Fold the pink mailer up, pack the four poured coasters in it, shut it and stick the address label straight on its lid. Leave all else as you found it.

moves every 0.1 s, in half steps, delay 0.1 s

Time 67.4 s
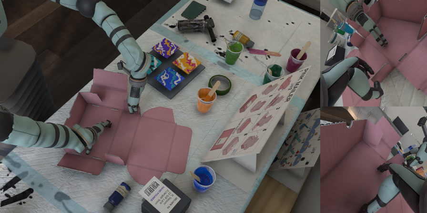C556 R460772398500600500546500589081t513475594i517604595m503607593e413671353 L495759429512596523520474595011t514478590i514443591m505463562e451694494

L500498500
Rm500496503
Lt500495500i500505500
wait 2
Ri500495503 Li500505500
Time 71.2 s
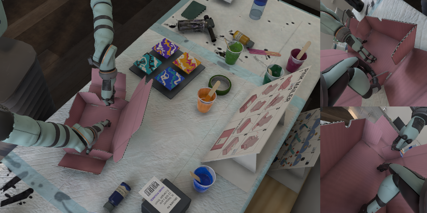C556 R460772398500600500546500589081t513475595i519604594m505607593e413671353 L472757434527594519516476596000t515469590i516456591m506462553e453691516

L477524506499500496500
L481524507499500496500
L489520505
Lt501486491i503513493
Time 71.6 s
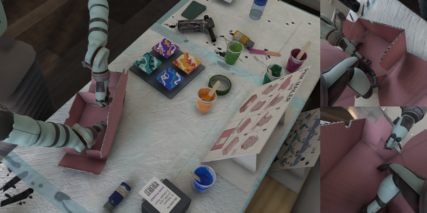C556 R460772398500600500546500589081t513475595i519604594m505607593e413671353 L467761435531593518516476596000t516469590i516457590m506462553e452695518

hold
hold
R498474499t500505503i499497502 L502510501
R496430499497502503500t500501500i499501500m499499501 L502516501
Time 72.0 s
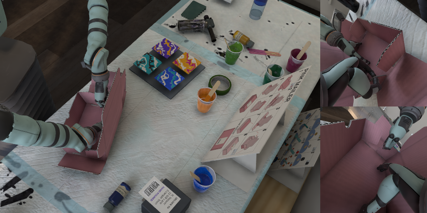C556 R459772398500600499546501589081t513476595i518603595m504607594e413671354 L466762435530594518516476596000t516469591i516457590m506462553e451695518

R495410497496510501500t500493495i500507495m499504497 L501512502502498499500
R491416496498518499500t500490492i500508494m499506496 Li502511494
R486442493499526496500i500506495
R485468489499532496500
